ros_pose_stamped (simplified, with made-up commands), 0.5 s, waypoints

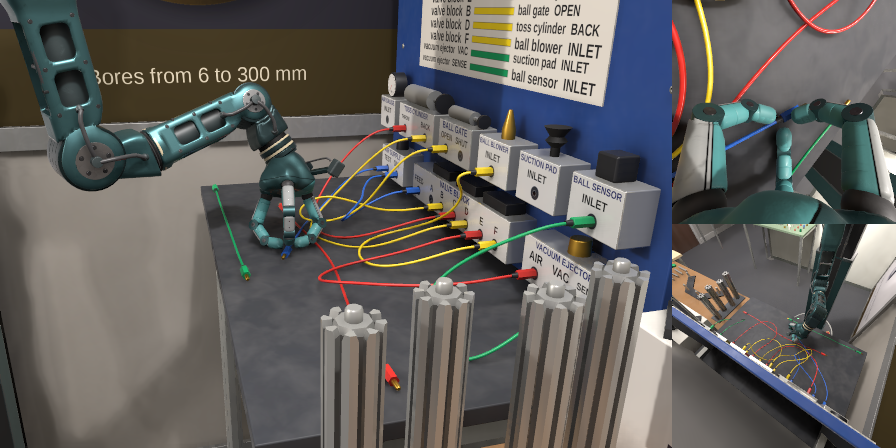R 404 5 9, -8 -53 -84, -92 -29 27, 21, tips 0 -19 136, 16 9 136, -17 10 137. Base. Camera 239 -895 375, 25 91 -34, 97 -26 1
pose: {position: {x: 0.4036, y: 0.0054, z: 0.0087}, orientation: {x: 0.793, y: -0.541, z: 0.119, w: 0.252}}
gripper: {position: 0.0215}
thumb: {thumb_x: 0.0000, thumb_y: -0.0192, thumb_z: 0.1362}
index: {index_x: 0.0160, index_y: 0.0092, index_z: 0.1363}
middle: {middle_x: -0.0168, middle_y: 0.0097, middle_z: 0.1367}
base: {forward: 0.0000, left: 0.0000, turn_left: 0.000}

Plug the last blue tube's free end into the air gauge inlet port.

pose: {position: {x: 0.4039, y: 0.0055, z: 0.0001}, orientation: {x: 0.794, y: -0.541, z: 0.120, w: 0.251}}
gripper: {position: 0.0064}
thumb: {thumb_x: 0.0000, thumb_y: -0.0103, thumb_z: 0.1361}
index: {index_x: 0.0093, index_y: 0.0057, index_z: 0.1364}
middle: {middle_x: -0.0089, middle_y: 0.0055, middle_z: 0.1360}
base: {forward: -0.0001, left: 0.0000, turn_left: -0.001}
